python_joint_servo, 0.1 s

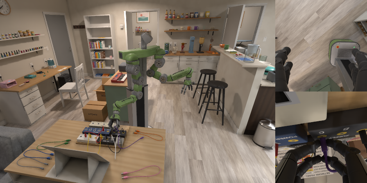R joints 78 -28 24 101 52 -59 -111, 278 -592 859, 59 -59 -55, 76 64 11, 6, tips 18 -6 146, 18 16 147, -18 7 141, -18 -7 140. L joints 34 -39 94 63 74 -164 130, 362 385 980, 0 0 -100, 0 -100 0, 126, tips 18 74 147, 18 -74 147, -18 -74 147, -18 74 147. Torso joints 731. Base. Camera 1329 -1071 1775, -73 54 -43, 61 79 -4
right.servo_j([1.368, -0.492, 0.417, 1.758, 0.904, -1.035, -1.929])
right.gripper.move(0.006)
right.move_thumb(0.018, -0.006, 0.146)
right.move_index(0.018, 0.016, 0.147)
right.move_middle(-0.018, 0.007, 0.141)
right.move_ring(-0.018, -0.007, 0.140)
left.servo_j([0.586, -0.684, 1.646, 1.098, 1.291, -2.857, 2.275])
left.gripper.move(0.126)
left.move_thumb(0.018, 0.074, 0.147)
left.move_index(0.018, -0.074, 0.147)
left.move_middle(-0.018, -0.074, 0.147)
left.move_ring(-0.018, 0.074, 0.147)
torso.move(0.731)
base.move(0.000, 0.000, 0.000)

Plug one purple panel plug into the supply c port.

right.servo_j([1.372, -0.486, 0.408, 1.746, 0.910, -1.031, -1.941])
right.gripper.move(0.000)
right.move_thumb(0.019, 0.006, 0.140)
right.move_index(0.018, -0.005, 0.138)
right.move_middle(-0.018, 0.005, 0.140)
right.move_ring(-0.018, -0.005, 0.140)
left.servo_j([0.585, -0.685, 1.648, 1.097, 1.291, -2.857, 2.277])
